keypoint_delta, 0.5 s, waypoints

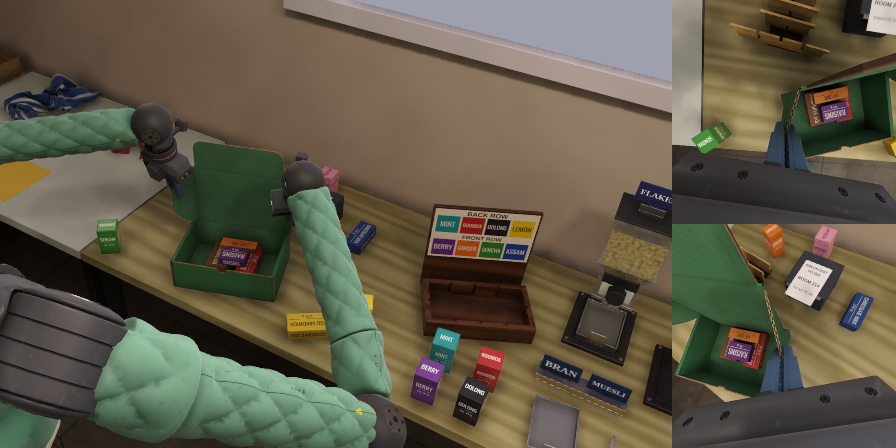R -50 950 1194, -13 83 54, 97 0 24, 2. L -321 941 1255, 13 97 19, 81 0 -58, 2. Base. Camera 1143, 3 63 78, 100 -5 0

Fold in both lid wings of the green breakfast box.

R452499498542501511552501494 L528500488489501513474501501 B500500500
